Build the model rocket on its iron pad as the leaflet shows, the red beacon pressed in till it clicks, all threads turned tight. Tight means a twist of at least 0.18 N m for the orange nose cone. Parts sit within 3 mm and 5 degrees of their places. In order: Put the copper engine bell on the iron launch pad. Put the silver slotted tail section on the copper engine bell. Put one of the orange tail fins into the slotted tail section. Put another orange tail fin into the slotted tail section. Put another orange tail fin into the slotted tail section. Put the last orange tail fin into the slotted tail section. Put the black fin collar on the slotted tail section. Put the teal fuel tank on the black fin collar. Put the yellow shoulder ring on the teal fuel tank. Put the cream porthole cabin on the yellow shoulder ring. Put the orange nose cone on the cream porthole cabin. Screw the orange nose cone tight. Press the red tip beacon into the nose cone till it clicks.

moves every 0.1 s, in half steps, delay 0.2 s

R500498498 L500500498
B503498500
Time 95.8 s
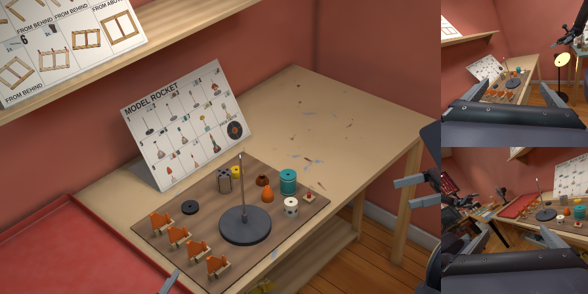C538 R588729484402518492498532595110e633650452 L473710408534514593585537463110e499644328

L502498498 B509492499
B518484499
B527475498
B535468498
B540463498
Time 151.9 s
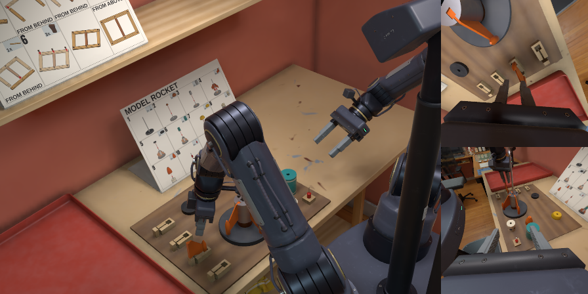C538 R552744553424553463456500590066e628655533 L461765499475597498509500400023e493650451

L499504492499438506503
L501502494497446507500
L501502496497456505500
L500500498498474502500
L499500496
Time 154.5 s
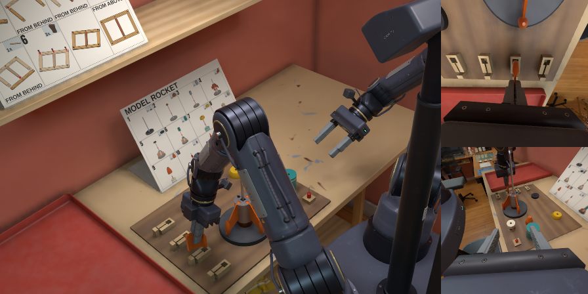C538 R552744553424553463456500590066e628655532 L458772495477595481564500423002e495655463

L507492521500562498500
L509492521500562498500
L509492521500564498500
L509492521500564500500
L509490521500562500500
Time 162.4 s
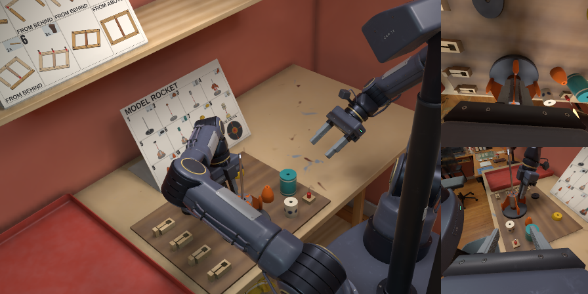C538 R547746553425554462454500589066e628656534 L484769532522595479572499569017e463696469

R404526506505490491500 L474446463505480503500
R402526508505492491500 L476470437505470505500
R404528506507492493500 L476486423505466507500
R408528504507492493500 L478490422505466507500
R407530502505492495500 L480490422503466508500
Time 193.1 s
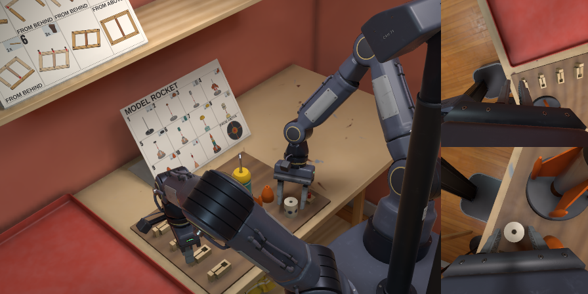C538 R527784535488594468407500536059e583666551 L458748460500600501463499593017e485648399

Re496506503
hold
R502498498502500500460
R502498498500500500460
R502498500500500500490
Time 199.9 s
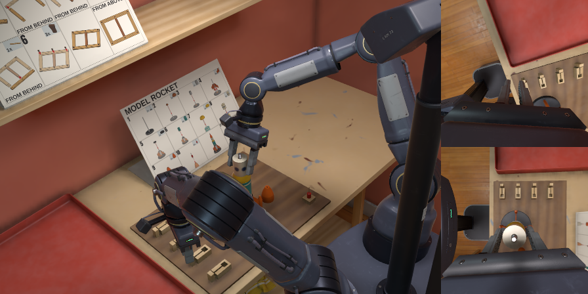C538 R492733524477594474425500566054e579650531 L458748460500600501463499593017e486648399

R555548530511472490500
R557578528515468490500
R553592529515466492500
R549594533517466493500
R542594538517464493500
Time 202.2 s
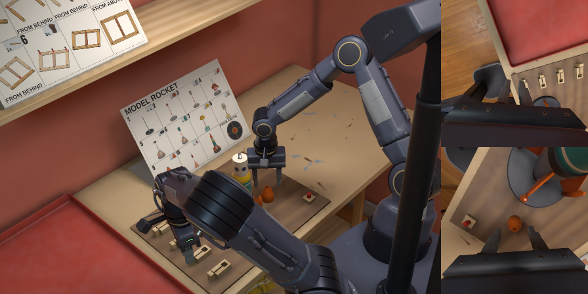C538 R511776553500600500400500502057e569665545 L458748460500600501463499593017e486648399

R502526500
R502544500498498500500
R502552500
R502550500500500502492
R502538500
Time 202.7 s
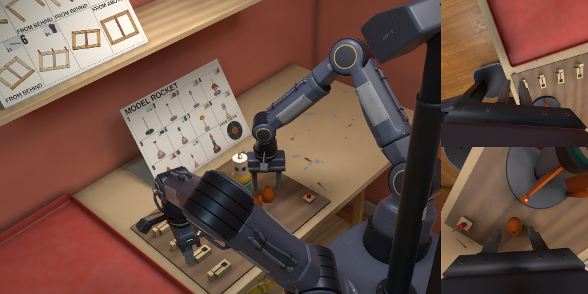C538 R510781553500600500400500502057e566668546 L458748460500600501463499593017e486648399

R502522500
R502508500
hold
R502498498500500500460
R502498500500500500460
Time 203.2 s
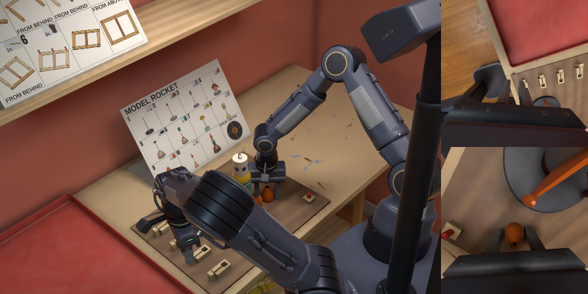C538 R510790553500600500400500502049e563673548 L458748460500600501463499593017e486648399

R502498500500500500461
hold
hold
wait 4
R500468498500496500500e514488500
R493436495500490500500e525474492
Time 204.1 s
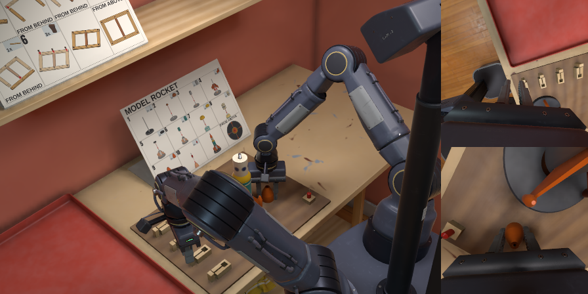C538 R511790553500600500400500502038e563673548 L458748460500600501463499593017e486648399

R479414493502468500500e525470488
R464404489500448498500e519478489
R454398489500438498500e511484490
R452398487500434500500
R454400487500434500500
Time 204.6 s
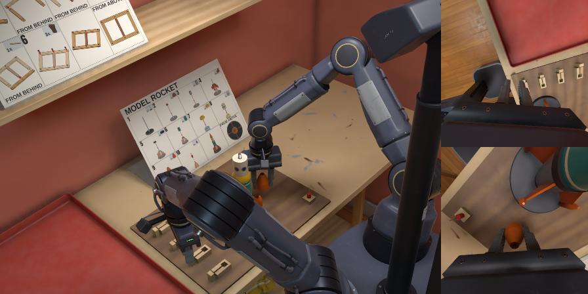C538 R506773552500600500402500480038e568667546 L458748460500600501463499593017e486648399

R454396487500434500500
R456400486500436500500
R454402487500436500500
R454400487500434500500
R453400485500434500500
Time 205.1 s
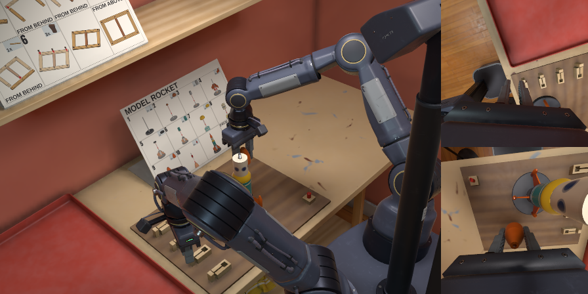C538 R493746548500600500432500427038e568664543 L458748460500600501463499593017e486648399

R459406482500434500500e464510487
R468420478500434500500e466510487
R482438472502434500500e475504483
R492454461502432500500
R505472451500432500500
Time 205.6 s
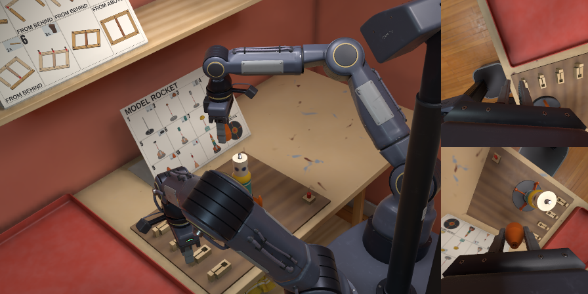C538 R481720544500600500487500401038e559665539 L458748460500600501463499593017e486648399

R516486445500434500500
R527502439500434500500
R533512434498436500500
R537518438498442500500
R534520446500452500500e520496511
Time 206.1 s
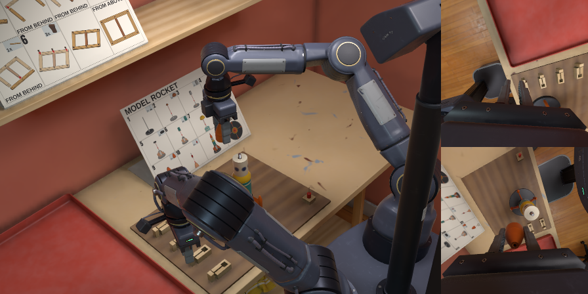C538 R482714531500600501548500412038e560662536 L458748460500600501463499593017e486648399

R522512468500472500500
hold
R502500500
hold
hold
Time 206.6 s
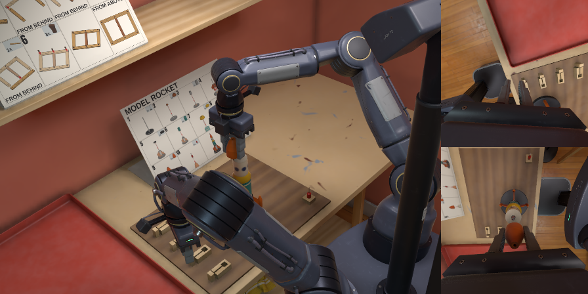C538 R488718520500600500576500434038e565661538 L458748460500600501463499593017e486648399

hold
R516502516
R526506528
R522508523
R511512508
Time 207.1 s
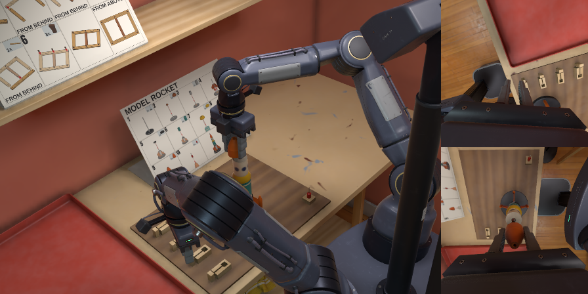C538 R490719522500600500575500434038e566661538 L458748460500600501463499593017e486648399

R506514501
R504514499
R502514500
R502512500
R502506500
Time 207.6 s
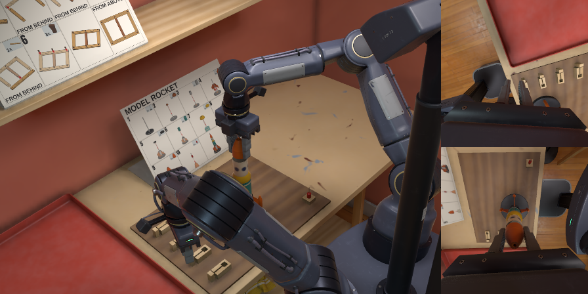C538 R492722524500600500575500434038e569661540 L458748460500600501463499593017e486648399

hold
hold
R504500499500544500500
R502500500500588500500
R502500500500604500500e499486482
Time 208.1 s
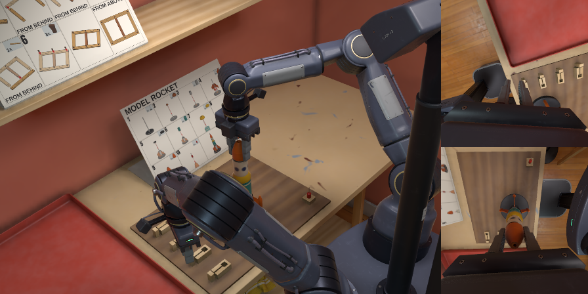C538 R492724524500600500573500431038e569661541 L458748460500600501463499593017e486648399

R502500500500606500500
R502500500500604500500
R504500499500604500500
R504500499500604500500
R504500499500606500500e499488482
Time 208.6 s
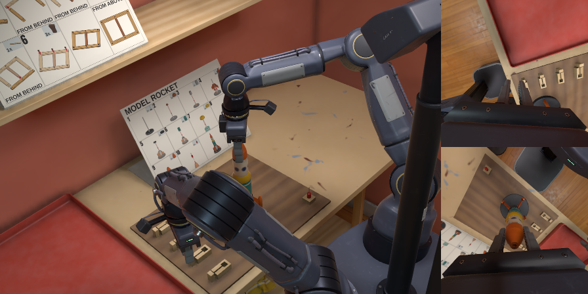C538 R492724524500600500484500401038e569656535 L458748460500600501463499593017e486648399

R504500499500608500500
R502500500500608500500
R502500500500608500500
R504500499500606500500
R504500499500604500500e499490482
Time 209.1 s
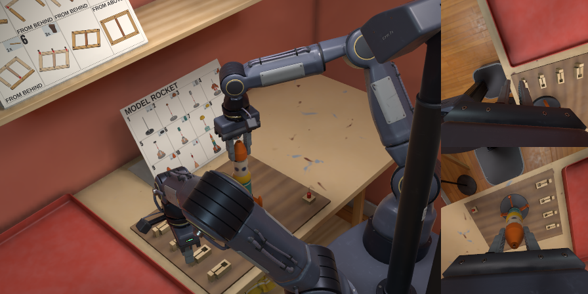C538 R492724524500600500408500460038e569652529 L458748460500600501463499593017e486648399

R502500500500606500500
R502500500500606500500
R502500500500606500500
R502500500500606500500
R502500500502598500500e498494484
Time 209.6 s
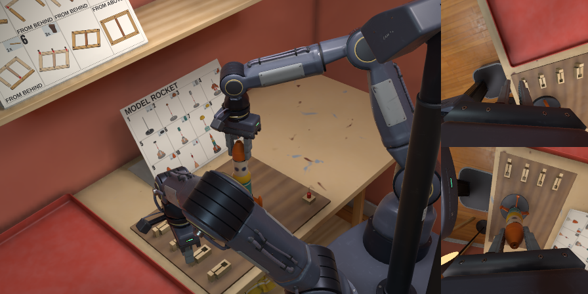C538 R492724524500600500416500555038e569649523 L458748460500600501463499593017e486648399

R502500500502562500500
hold
hold
hold
R502500500500500502510
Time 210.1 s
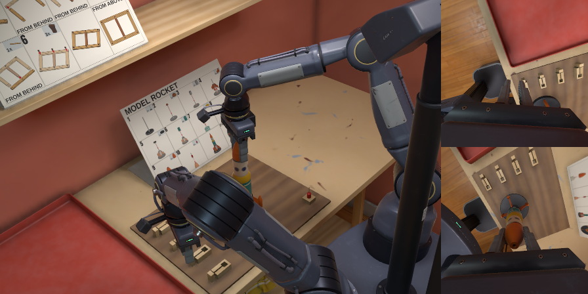C538 R492724524500600500460500591038e568648519 L458748460500600501463499593017e486648399

hold
R502500500500500500500
hold
hold
hold
R504498499500476500500
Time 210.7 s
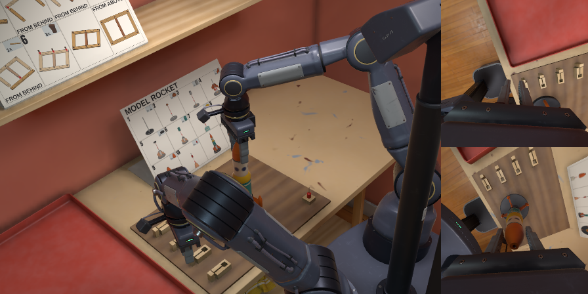C538 R492724524500600500460500592048e568648519 L458748460500600501463499593017e486648399

R504498499500432500500
R502498500500400500500
R502500500500392500500
R502500500500390500500
R502498500500390500500
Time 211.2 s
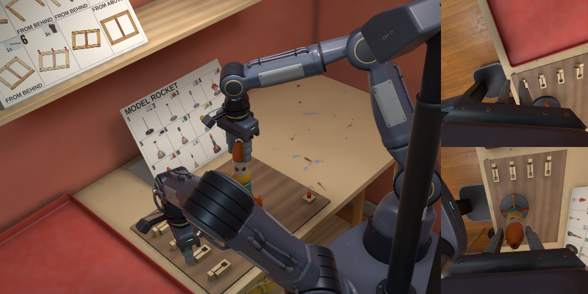C538 R492724524500600500425500566048e569649522 L458748460500600501463499593017e486648399

R502498500500392500500e502514528
R504498499500388500500
R504500499500390500500
R502498498500392500500
R502498500500390500500
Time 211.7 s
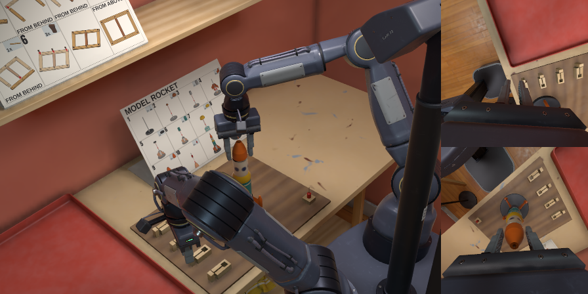C538 R492724524500600500405500468048e570652528 L458748460500600501463499593017e486648399

R502500500500388500500e498520529
R502500500500390500500
R504498499500390500500
R502498498500390500500
R502500500500390500500
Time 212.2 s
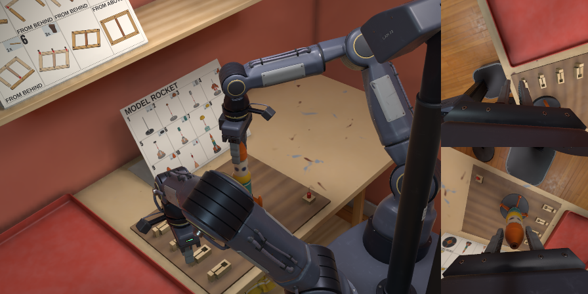C538 R492724524500600500477500403048e569656535 L458748460500600501463499593017e486648399

R504498499500390500500e494524525
R504498499500392500500
R502500500502392500500
R502500500502392500500
R504498499500390500500e493526523
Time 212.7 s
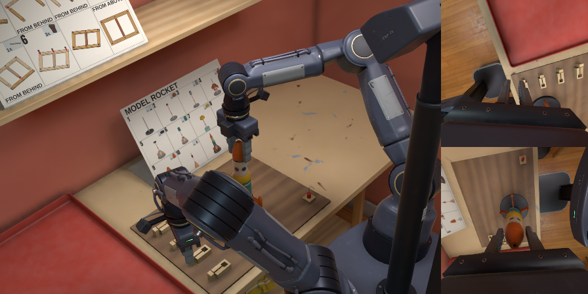C538 R492724524500600500573500431048e569661541 L458748460500600501463499593017e486648399

R504498499500390500500
R502500500500388500500
R502500498500388500500
R502498500500390500500e491530522
R504498499500390500500
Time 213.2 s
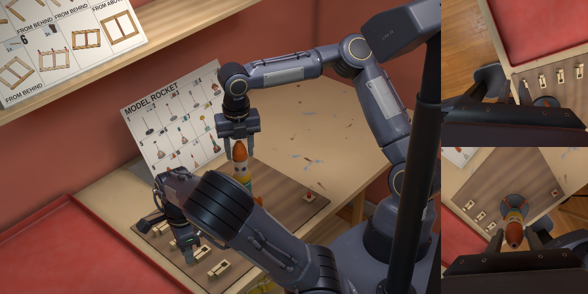C538 R492724524500600500596500526048e567667546 L458748460500600501463499593017e486648399

R502500500500414500460
R502500500500458500460
R502498500500490500460
hold
R504498499500500500460
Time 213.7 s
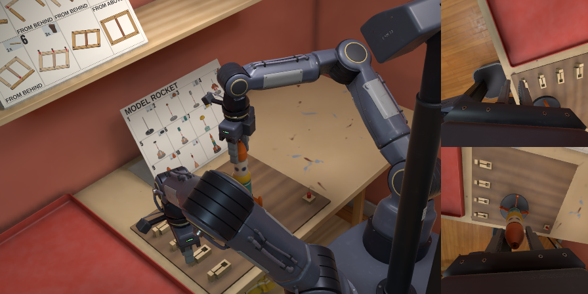C538 R492724524500600500548500588048e566673550 L458748460500600501463499593017e486648399

R504498499500500500490
R504498499500500500490
R504498499500500500490
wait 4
R502498500500544500500
R502498500500588500500e504484489
R504500499500606502500
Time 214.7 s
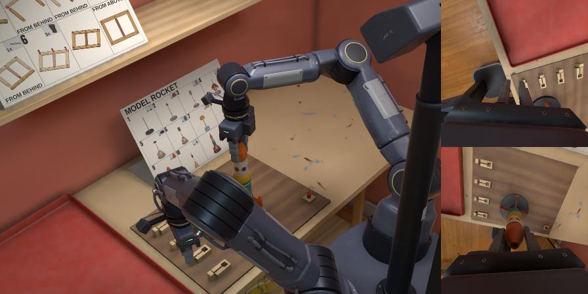C538 R492724524500600500548500588039e566672550 L458748460500600501463499593017e486648399

R504500499500606500500
R502498500500606500500
R502498500500606500500e504480483
R502498500500608500500
R502498500500606500500
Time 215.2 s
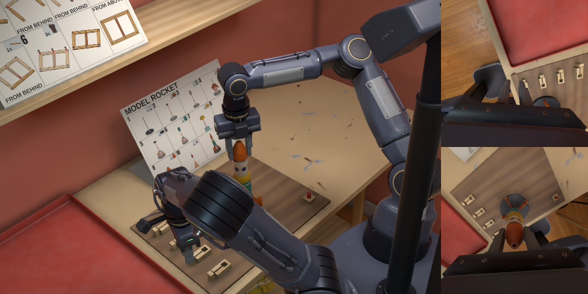C538 R492724524500600500599500516039e568666545 L458748460500600501463499593017e486648399

R502498500500604500500
R502498500500606500500e501484482
R502498500500606500500
R502498500500606500500
R502498500500604500500
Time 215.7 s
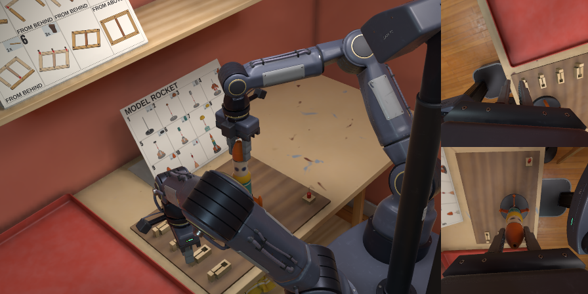C538 R492724524500600500567500426039e569661540 L458748460500600501463499593017e486648399

R502498500500606500500e499486482
R502498500500608500500
R502498500500606500500
R502498500500604500500
R502498500500604500500
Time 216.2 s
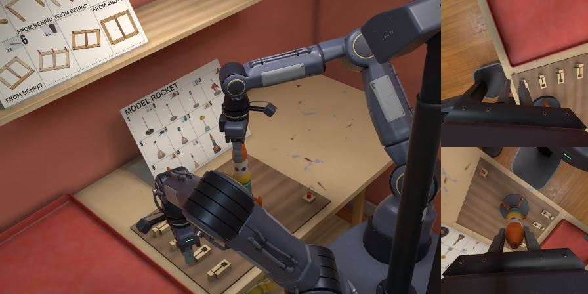C538 R492724524500600500474500403039e569656534 L458748460500600501463499593017e486648399

R502498500500604500500e499488482
R502498500500606500500
R502498500500606500500
R502498500500606500500
R502498500500608500500
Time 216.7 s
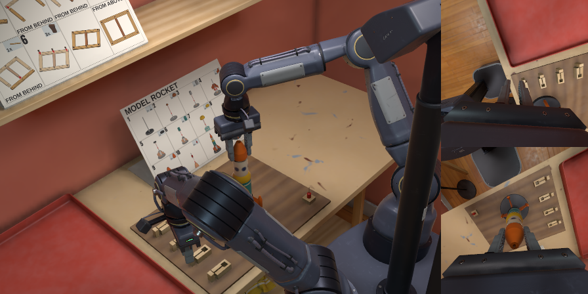C538 R492724524500600500405500467039e569652528 L458748460500600501463499593017e486648399

R502498500500608500500e499492482
R502498500500608500500
R504498499500606500500
R504498499500604500500
R504498499500598500500
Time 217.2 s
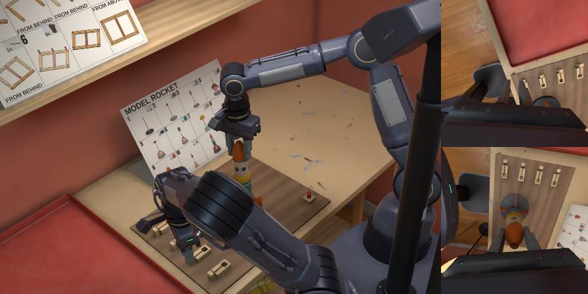C538 R492724524500600500422500562039e569649522 L458748460500600501463499593017e486648399

R504498499500562500500
hold
hold
hold
R502498500500500500510
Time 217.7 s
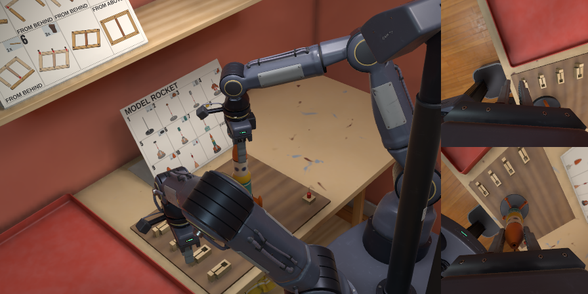C538 R492724524500600500477500597039e569647518 L458748460500600501463499593017e486648399

R502498500500500500508
hold
hold
hold
hold
R504500499500476500500
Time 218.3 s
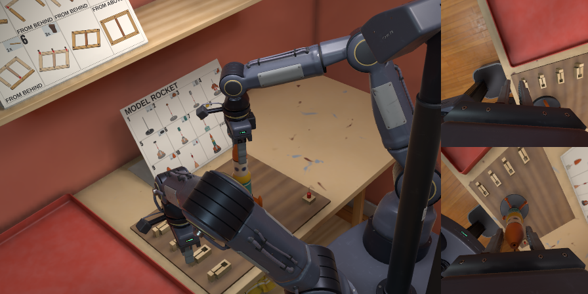C538 R492724524500600500477500597047e568647518 L458748460500600501463499593017e486648399

R504500499500434500500
R504498499500404500500e502510528
R502498500500392500500
R502498502500392500500
R502500500500394500500
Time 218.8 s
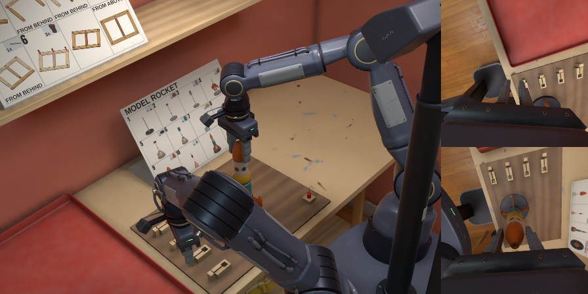C538 R492724524500600500431500573047e569648521 L458748460500600501463499593017e486648399

R502500500500394500500
R504500499500392500500
R504498499500394500500e500516526
R502498500500394500500
R502498500500392500500
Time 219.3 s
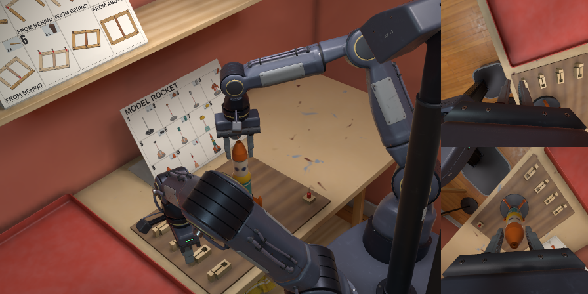C538 R492724524500600500402500481047e569651527 L458748460500600501463499593017e486648399

R504500497500392500500
R504500497500394500500
R502498500500394500500e496520527
R502498500500392500500
R502500500500394500500
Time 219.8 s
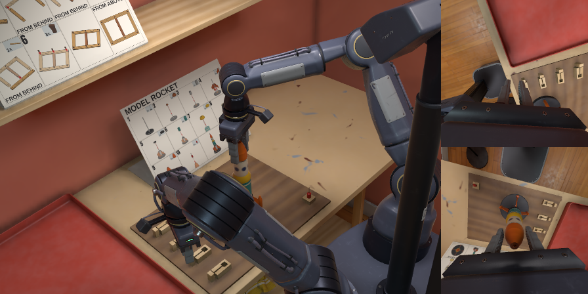C538 R492724524500600500463500407047e570654532 L458748460500600501463499593017e486648399

R504500499500392500500
R504498499500394500500
R502500500500394500500e494524525
R502500500500394500500
R502498500500392500500
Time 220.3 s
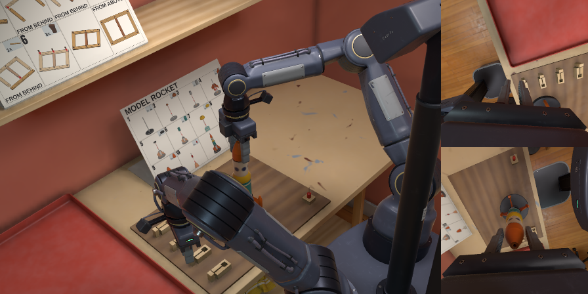C538 R492724524500600500558500419047e569659539 L458748460500600501463499593017e486648399

R504498497500394500500
R502500500500394500500e493526521
R502500500500392500500
R502498500500392500500
R504498499500392500500e495526519
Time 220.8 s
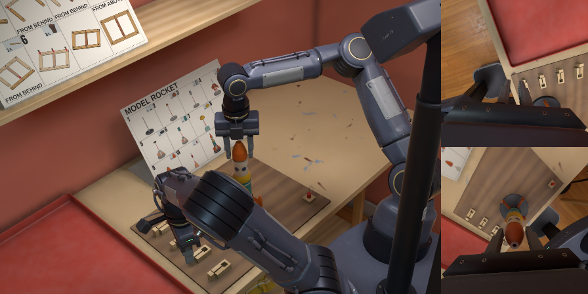C538 R492724524501600500600499506047e568665544 L458748460500600501463499593017e486648399

R504500499500394502500
R502500500500394500500
R502498498500416500460
R502498500500460500460
R504498499500490500460
